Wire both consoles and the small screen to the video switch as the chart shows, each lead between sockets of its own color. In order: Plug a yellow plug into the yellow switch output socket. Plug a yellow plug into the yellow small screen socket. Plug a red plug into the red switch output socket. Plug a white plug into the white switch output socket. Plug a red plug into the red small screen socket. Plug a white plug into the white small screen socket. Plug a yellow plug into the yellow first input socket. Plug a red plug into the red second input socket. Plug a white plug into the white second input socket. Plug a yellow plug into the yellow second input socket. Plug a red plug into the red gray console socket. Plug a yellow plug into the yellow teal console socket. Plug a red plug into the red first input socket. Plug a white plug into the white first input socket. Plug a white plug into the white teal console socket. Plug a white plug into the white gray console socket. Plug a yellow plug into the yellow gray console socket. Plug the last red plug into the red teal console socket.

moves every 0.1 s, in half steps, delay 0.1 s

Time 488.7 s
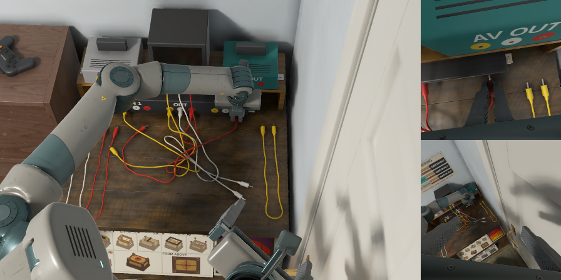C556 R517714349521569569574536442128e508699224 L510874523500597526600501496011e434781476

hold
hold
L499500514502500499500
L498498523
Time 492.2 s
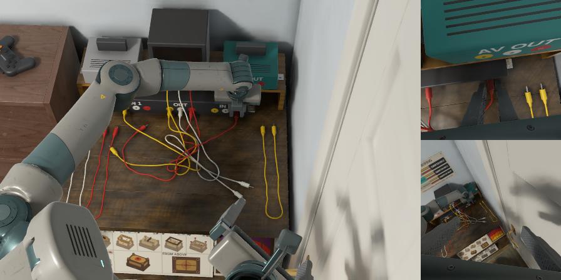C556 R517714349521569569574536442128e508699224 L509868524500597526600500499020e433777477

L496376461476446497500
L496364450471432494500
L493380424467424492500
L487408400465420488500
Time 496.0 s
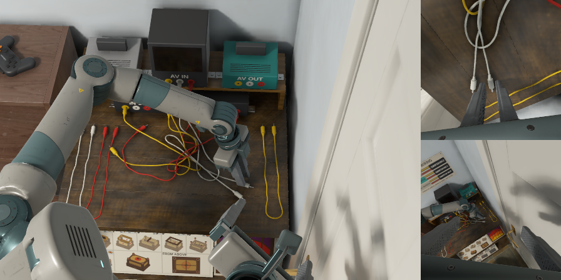C556 R517714349521569569573536442128e508699224 L515875466524597489541501591020e419781482

L497514500
hold
hold
hold
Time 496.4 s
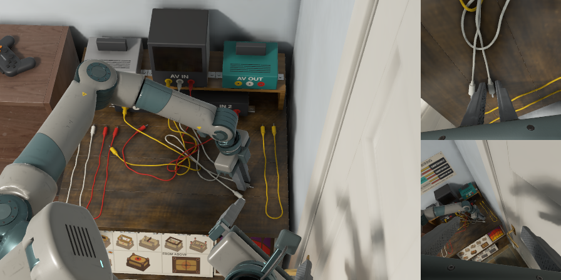C556 R517714349521569569574536442128e508699224 L515879466524597489541500591020e420783481

L499498498500500500480
hold
hold
hold
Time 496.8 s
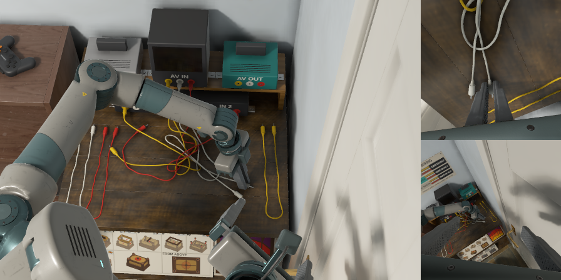C556 R517714349521569569574536442128e508699224 L515879466524597489541500591011e420783481

hold
hold
L493476501499498498500
L487452503499492498500
L480426507502476499500
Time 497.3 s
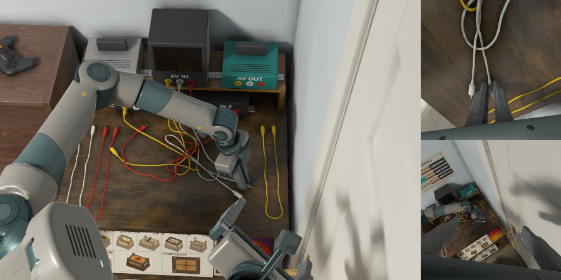C556 R517714349521569569574536442128e508699224 L515879466524597489540500592011e419783481

L474412509500458500500
L472400511501438502500
Re501498502 L471394512498424501500e471426509
L471390512500416503500
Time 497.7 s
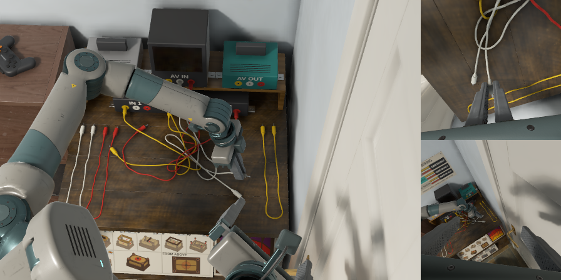C556 R517714349521569569574536442128e508699224 L511863468526596496516500599011e412772484

L472394516498412501500
L473404526500412500500
L476420542500410500500
L477444565501410502500
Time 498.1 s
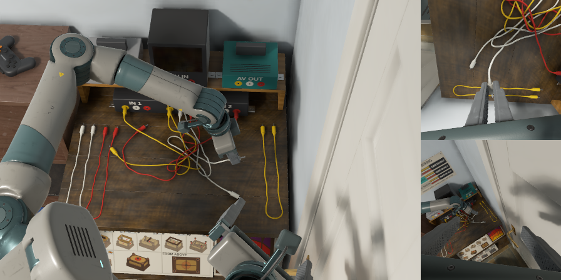C556 R517714349521569569574536442128e508699224 L507848470525597507472500596011e409763484

L480466584500410503500e507474496
L485482598500412503500e515482495
L485492608500412500500
L485496611500412500500
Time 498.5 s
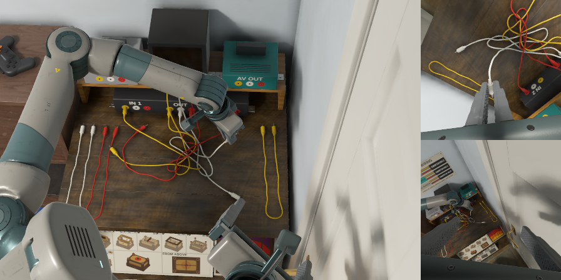C556 R517714349521569569574536442128e508699224 L504841483518597518429500570011e410758484

L485504614503412500500
L486528612503418500500
L488560608503426500500
L491600590503450500500
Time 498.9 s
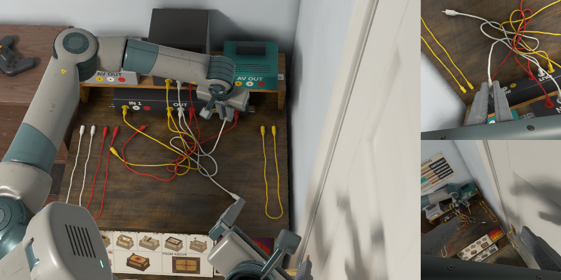C556 R517714349521569569574536442128e508699224 L502842502507597524404500527011e414759483

L495628571503472500500
L498638549
L497628537502498499500e531576489
L499596530
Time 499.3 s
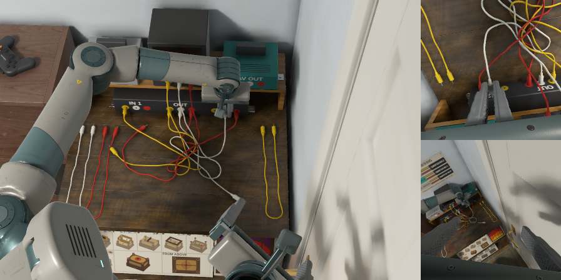C556 R517714349521569569573536442128e508699224 L501861515500597525400499504011e421771482

L501564528
L501532523
L499514514
L499502511
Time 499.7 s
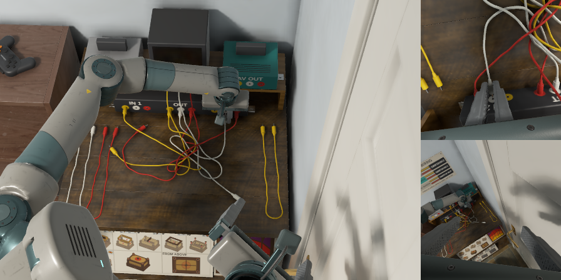C556 R517714349521569569574536442128e508699224 L501874520501597525400500504011e424779480

L498500510
L498498513
L499498514
hold
